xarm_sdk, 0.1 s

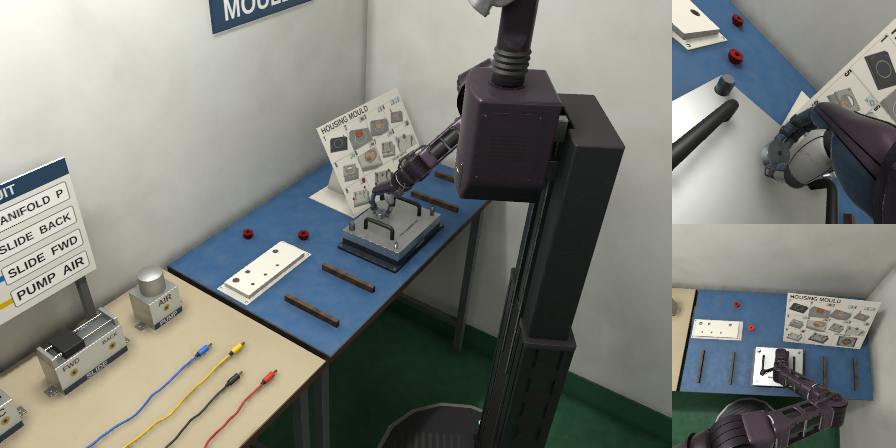R 282 -397 80, 1 -1 -100, 86 -50 2, 26, tips 13 20 104, 20 58 106, 6 58 105, -9 36 47, -18 35 42. Base. Camera 242 1108 1070, 10 -82 -57, -99 -11 0
arm.set_servo_cartesian([281.8, -396.8, 79.8, 179.0, 0.3, 59.7])
arm.set_gripper_position(270)
arm.move_thumb(13.3, 19.5, 104.5)
arm.move_index(19.7, 57.7, 105.5)
arm.move_middle(5.8, 57.7, 105.2)
arm.move_ring(-8.8, 36.0, 46.6)
arm.move_little(-18.4, 35.4, 42.4)
base.move(0.0, 0.0, 0.0)

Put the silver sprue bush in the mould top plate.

arm.set_servo_cartesian([282.3, -396.7, 77.5, 179.0, 0.3, 59.7])
arm.set_gripper_position(112)
arm.move_thumb(19.1, 60.6, 83.4)
arm.move_index(16.9, 35.3, 97.2)
arm.move_middle(4.3, 36.7, 95.5)
arm.move_ring(-9.0, 36.3, 46.3)
arm.move_little(-17.9, 34.9, 42.8)
